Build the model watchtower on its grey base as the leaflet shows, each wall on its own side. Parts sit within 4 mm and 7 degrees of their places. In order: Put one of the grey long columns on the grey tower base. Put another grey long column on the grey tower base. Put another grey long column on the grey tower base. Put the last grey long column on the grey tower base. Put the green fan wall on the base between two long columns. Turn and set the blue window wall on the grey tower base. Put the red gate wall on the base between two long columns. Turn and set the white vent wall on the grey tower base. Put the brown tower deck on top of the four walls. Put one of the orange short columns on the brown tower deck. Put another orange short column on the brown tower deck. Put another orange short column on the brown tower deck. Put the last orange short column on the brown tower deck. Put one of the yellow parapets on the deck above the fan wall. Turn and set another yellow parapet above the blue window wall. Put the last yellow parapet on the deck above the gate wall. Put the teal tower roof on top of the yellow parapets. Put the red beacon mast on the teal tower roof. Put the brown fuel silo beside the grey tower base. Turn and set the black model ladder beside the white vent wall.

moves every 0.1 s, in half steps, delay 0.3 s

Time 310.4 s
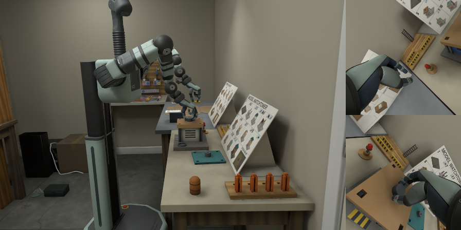C513 R522588599501600499600499500030t513517605i520559605m505559605r492536547e491491556 L534571652499600500402499521007t512475605i513446605m506463563r492466555e486478705

R499496499t500495500i500507500m500507500
R499490499r500499504
R497474497r500499504
R494458491r500499504
R492440472500502500500r500499504
R487432449500506500500
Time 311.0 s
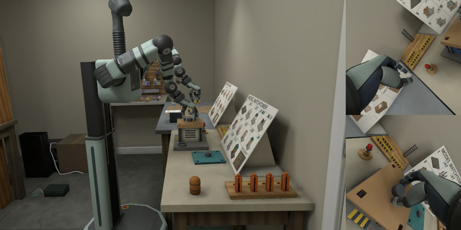C513 R522587599501600499600499500044t513511605i520568606m505567605r492535550e490490556 L534571652499600500402499521007t512475605i513446605m506463563r492466555e486478705

R481446423500508500500e464464423
R479464406501510501500e463480410
R479480398501512501500e460490407
R478488396500512500500e456498409
R475492396499512501500e451504406
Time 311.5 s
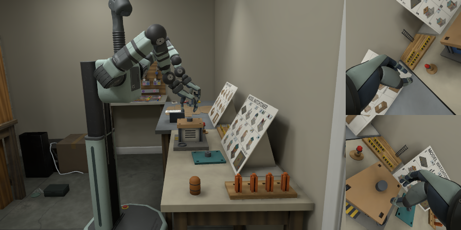C513 R520573588502600499600498496044t513511605i520568606m505568605r492534555e483479544 L534571653499600500402499521007t512475605i513446605m506463563r492466555e486478705

R476492398500512503500
R479494404501510501500
R480498413500508500500
R485504436500508500500
R491510459
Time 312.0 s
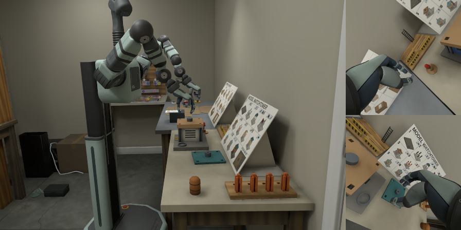C513 R514570560500600500599500485044t513511605i520568606m505568605r492534556e469479518 L534571652499600500402499521007t512475605i513446605m506463563r492466555e486478705

R496506482 L499500501
hold
R499498501
hold
hold
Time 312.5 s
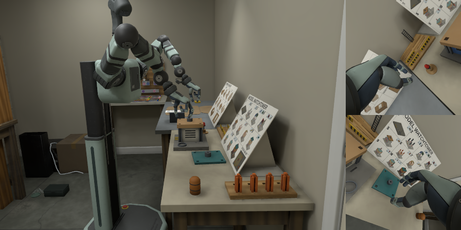C513 R511571545500600500598500480044t513511605i520568606m505568605r492534556e458484504 L534571652499600500402499521007t512475605i513446605m506463563r492466555e486478705

hold
B500498500
B501494500
B502488500
B504481500
B505474500
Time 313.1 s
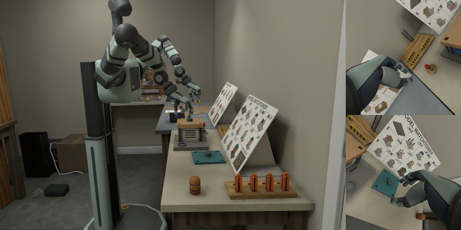C513 R511571545500600500598500480044t513511605i520568606m505568605r492534556e458484504 L534571652499600500402499521007t512475605i513446605m506463563r492466555e486478705

B506468499
B506463499
B507457500
B509452500
B510448499
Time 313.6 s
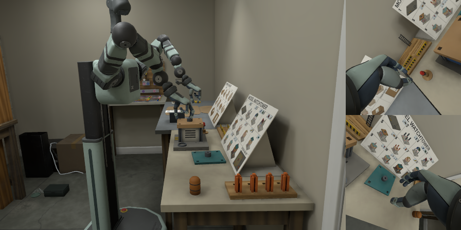C513 R511571533500600500598500480044t513511605i520568606m505568605r492534556e458484492 L534571640499600500402499521007t512475605i513446605m506463563r492466555e486478692

B510444499
B510440499
B511437500
B512434500
B512432499
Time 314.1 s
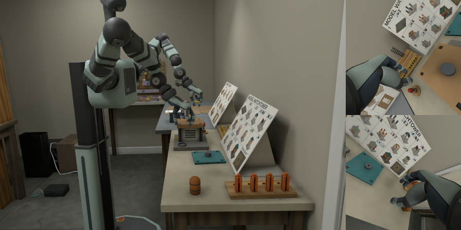C513 R510571502499600500598500480044t513511605i520568606m505568605r492534556e456484458 L533571609499600500402499521007t512475605i513446605m506463563r492466555e485478658

B512432499
B513431499
B513431499
B512432499
B512433499
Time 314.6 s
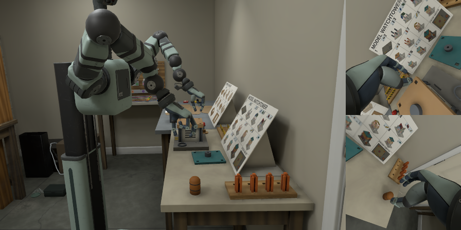C513 R508571464500600500598500479044t513511605i520568606m505568605r492534556e455484420 L532571571499600500402499522007t512475605i513446605m506463563r492466555e484478620

B512434500
B511437500
B510440499
B510444499
B510448499
